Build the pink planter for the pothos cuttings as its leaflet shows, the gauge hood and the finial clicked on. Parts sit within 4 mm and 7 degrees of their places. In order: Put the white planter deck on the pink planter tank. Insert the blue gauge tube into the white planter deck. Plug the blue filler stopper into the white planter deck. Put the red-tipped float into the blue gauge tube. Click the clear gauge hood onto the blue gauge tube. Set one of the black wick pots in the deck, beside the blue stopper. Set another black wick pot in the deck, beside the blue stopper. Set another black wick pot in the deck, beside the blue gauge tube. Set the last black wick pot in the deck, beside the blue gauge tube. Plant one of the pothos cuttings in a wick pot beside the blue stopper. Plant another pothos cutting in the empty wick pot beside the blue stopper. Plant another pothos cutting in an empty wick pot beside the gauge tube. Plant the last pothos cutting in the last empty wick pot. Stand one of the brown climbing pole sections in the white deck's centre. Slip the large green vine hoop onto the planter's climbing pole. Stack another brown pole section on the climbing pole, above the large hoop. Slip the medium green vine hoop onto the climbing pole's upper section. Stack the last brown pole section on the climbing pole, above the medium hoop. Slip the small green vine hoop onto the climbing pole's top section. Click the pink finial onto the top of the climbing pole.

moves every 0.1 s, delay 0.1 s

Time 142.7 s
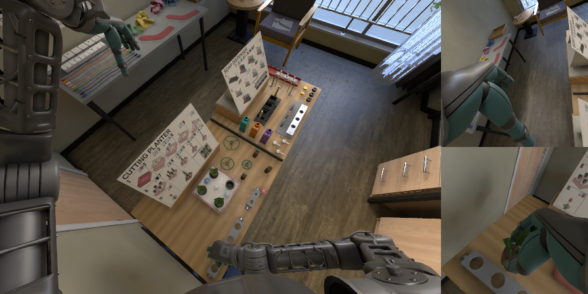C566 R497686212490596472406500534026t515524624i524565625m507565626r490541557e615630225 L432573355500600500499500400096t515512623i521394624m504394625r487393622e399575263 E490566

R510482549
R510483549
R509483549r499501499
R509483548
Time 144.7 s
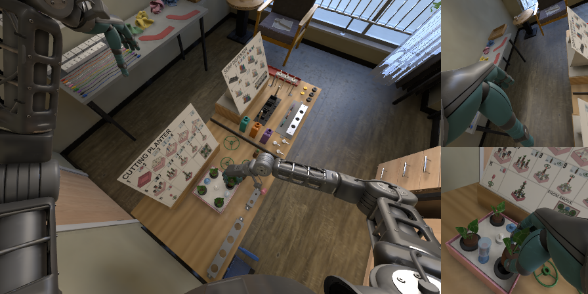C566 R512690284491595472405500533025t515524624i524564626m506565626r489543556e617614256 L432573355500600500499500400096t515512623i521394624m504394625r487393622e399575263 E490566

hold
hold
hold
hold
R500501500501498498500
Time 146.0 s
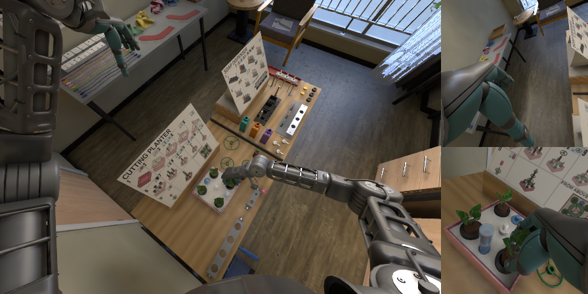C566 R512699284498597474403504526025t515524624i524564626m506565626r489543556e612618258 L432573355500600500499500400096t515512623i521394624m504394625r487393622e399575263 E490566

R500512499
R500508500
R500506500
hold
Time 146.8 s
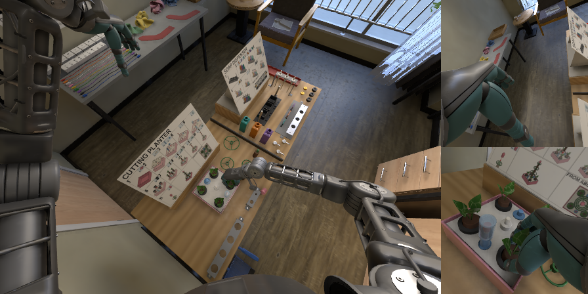C566 R511703284497597475403504526025t515524624i524564625m506565625r489543556e611619257 L432573355500600500499500400096t515512623i521394624m504394625r487393622e399575263 E490566

R501500500t500501500i501500500m499500500
Rt500498500i500502500m500502500
R500500500t500497500i500504500m500504500
Rt500491500i500514500m500513500r500499502
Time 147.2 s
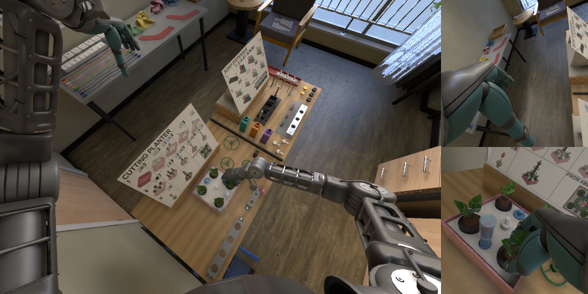C566 R512703284497597475403504526030t515521625i524566625m506567625r489543556e611619257 L432573355500600500499500400096t515512623i521394624m504394625r487393622e399575263 E490566

R500499500t500482500i500521500m500522500r501498506
Rt500488500i500516500m500524499r501497507
Rm500511500r500498506
Rm500501500r500500504
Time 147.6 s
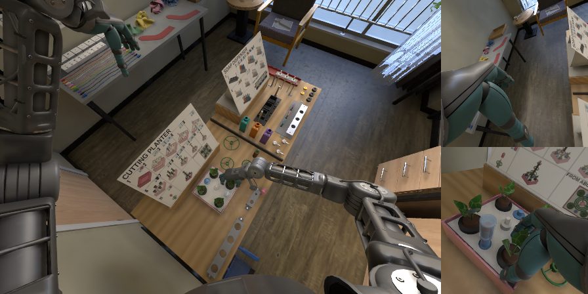C566 R512702284497597475403504526066t515507625i524586626m506590625r490540562e611619257 L432573355500600500499500400096t515512623i521394624m504394625r487393622e399575263 E490566

R500498500m500496501r500500503
R500489502m500497500
R501479506t500501500r500500501
R502467509
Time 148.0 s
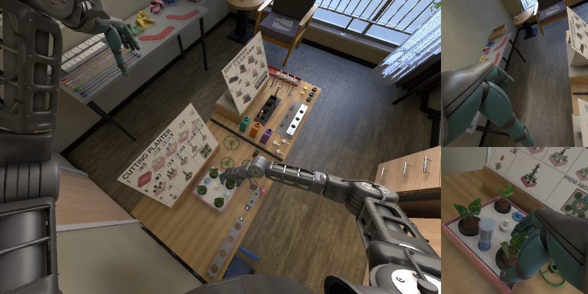C566 R512699285497597475403504526065t515507625i524586626m506587625r490540566e612618257 L432573355500600500499500400096t515512623i521394624m504394625r487393622e399575263 E490566

R501459511
R501459511501501499500
R502466509502503499500
R509480508504505500500
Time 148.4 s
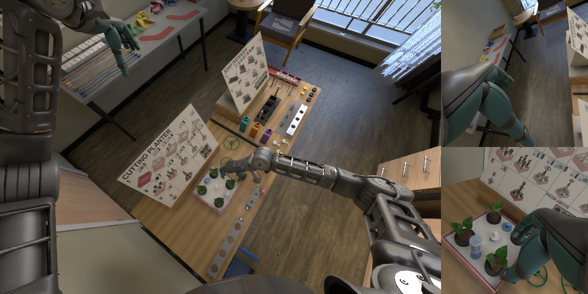C566 R512683290498597476404505527064t515507625i524586626m506587625r490540566e615613260 L432573355500600500499500400096t515512623i521394624m504394625r487393622e399575263 E490566

R518494508505506499500
R528506508507509498500
R534514509510512498500
R536519508510513497500
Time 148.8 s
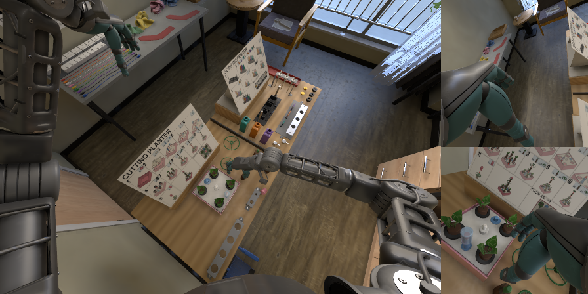C566 R522681294497599486408503539064t515507625i524586626m506587625r490540566e622608256 L432573355500600500499500400096t515512623i521394624m504394625r487393622e399575263 E490566

R532521507509512497500
R519522505508509497500
R507522501505506498500
R501513500
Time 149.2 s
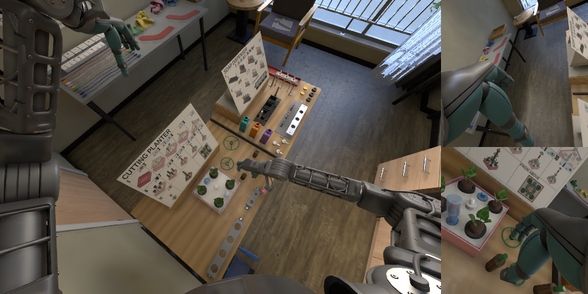C566 R533692298500600499416501554064t515507625i524586626m506587625r490540566e628609249 L432573357500600500499500400096t515512623i521394624m504394625r487393622e399576265 E490566

hold
R501501501501500499500
hold
R499500499
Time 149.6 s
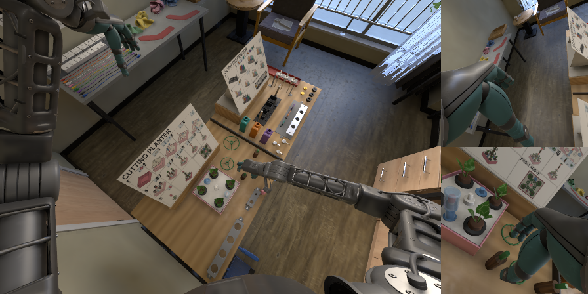C566 R533694299501600500416501554064t515507625i524586626m506587625r490540566e628609249 L432573357500600500499500400096t515512623i521394624m504394625r487393622e399576265 E490566

R500501500t500504500i500496500m500495500
R499510500e497502503
R498520499500500501500t500504500i500496500m500495500
R499522500t500504500i500495500m500495500
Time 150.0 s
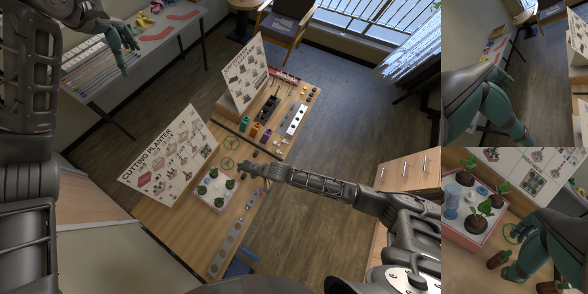C566 R533696297501600500416501554057t515511625i524583626m506582625r490540566e627609247 L432573355500600500499500400096t515512623i521394624m504394625r487393622e399575263 E490566

R500520499t500504500i500495500m500495500
R500517500t500504500i500495500m500495500
R500516500t500504500i500495500m500495500
R500513500t500504500i500494500m500495500
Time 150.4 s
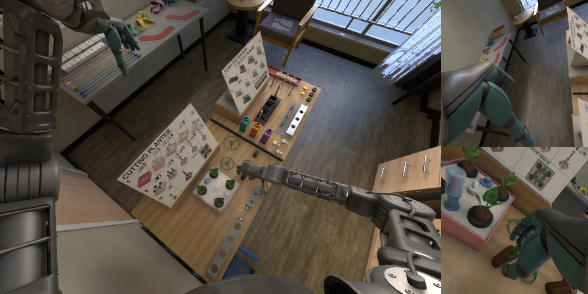C566 R532704297500600500416500554046t515515625i524577626m506576625r490540566e624613247 L432573355500600500499500400096t515512623i521394624m504394625r487393622e399576263 E490566

R500510500t500504500i500494500m500495500
R500506500t500504500i500494500m500495500
Rt500505500i500494500m500495500
Rt500505500i500494500m500495500
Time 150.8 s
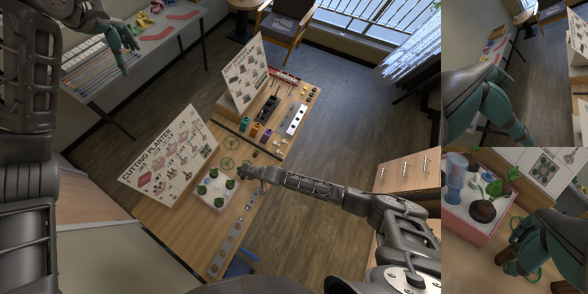C566 R532708296500600500416500554034t515520625i524569626m506570625r490540566e622615247 L432573355500600500499500400096t515512623i521394624m504394625r487393622e399576263 E490566

Rt500505500i500494500m500495500
Rt500505500i500494500m500495500
Rt500505500i500494500m500495500
Rt500501500i499498500m500498500
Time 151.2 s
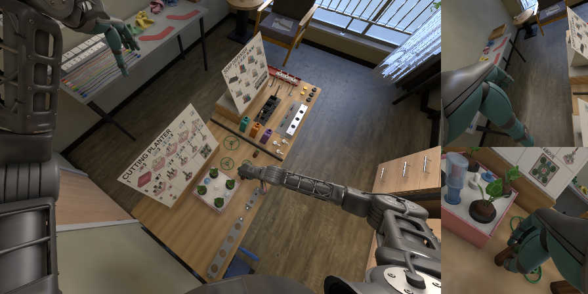C566 R532708297500600500416500554023t515525625i524562626m506564625r490540566e622615247 L432573355500600500499500400096t515512623i521394624m504394625r487393622e399576263 E490566

Rt500509497i499495498m500497498r500500499
Rt501518495i498492497m500493497r500500497
R500498500t502525492i498489495m500490495
R500490500t502523493i498489496r500500497
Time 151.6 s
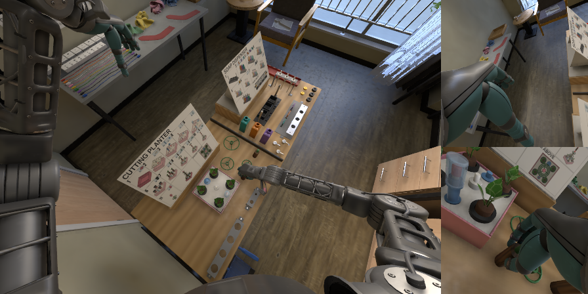C566 R532708296500600500416500554020t515527624i524561626m506563625r490540564e622615247 L432573355500600500499500400096t515512623i521394624m504394625r487393622e399575263 E490566

R500481501i498488496m500489496r500500497
R497472501t503523493
R491467502r500500497
R480466505
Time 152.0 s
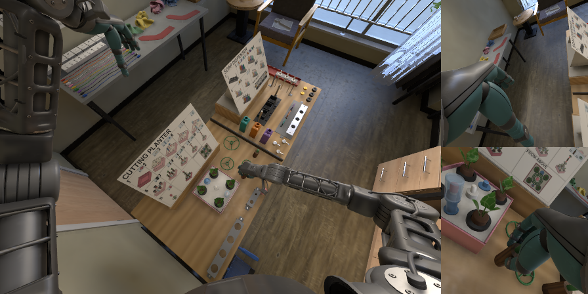C566 R531699297500600500416500554019t515527624i524561625m507563625r490540561e625612247 L432573355500600500499500400096t515512623i521394624m504394625r487393622e399576263 E490566

R468468507m499489495r500501497
R460470507
R459472505
R461473499500501500500r500501499
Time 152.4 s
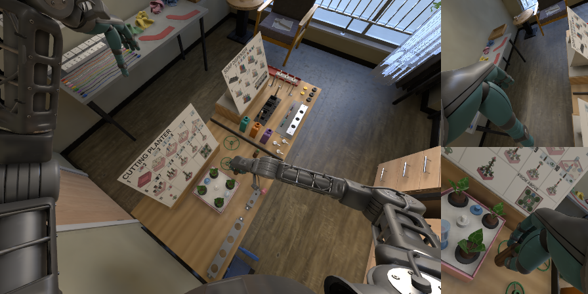C566 R515683300500600500416500555019t515527624i524561625m506563625r490541557e618616253 L432573355500600500499500400096t515512623i521394624m504394625r487393622e399576263 E490566

R463473490
R466474480
R470474473r500501499
R475479469e485510504
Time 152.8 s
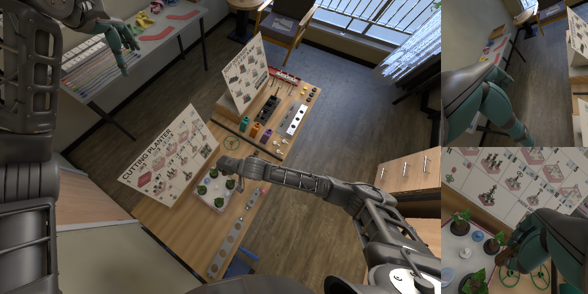C566 R502673294500600500417500555019t515527624i524561625m506563625r490542557e611620256 L432573355500600500499500400096t515512623i521394624m504394625r487393622e399575263 E490566

R478486469e486510502
R484498475
R488512482
R494525490
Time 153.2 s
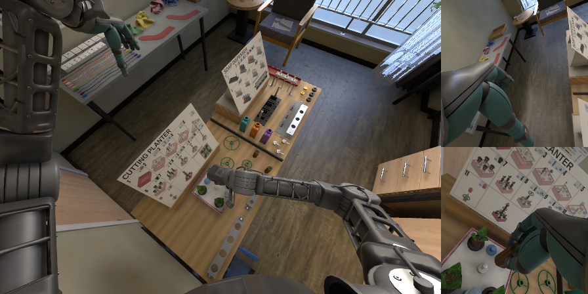C566 R493669282500600500417500556019t515527624i524561625m506563625r490543556e605625256 L432572355500600500499500400096t515512623i521394624m504394625r487393622e399575263 E490566

R498531497
R500529500
R500521500
R500511500
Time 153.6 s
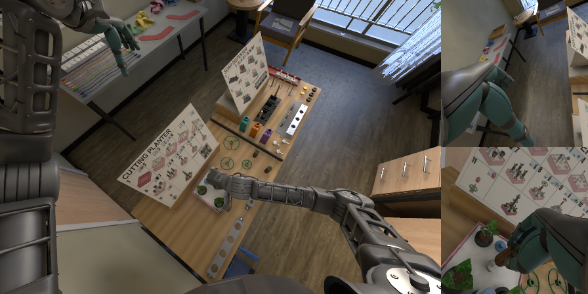C566 R492681281500600500417500555019t515527624i524561625m506563625r490543556e603628253 L432573355500600500499500400096t515512623i521394624m504394625r487393622e399575263 E490566

hold
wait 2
R500501500
R500503499499500499500
R500505498499500498500
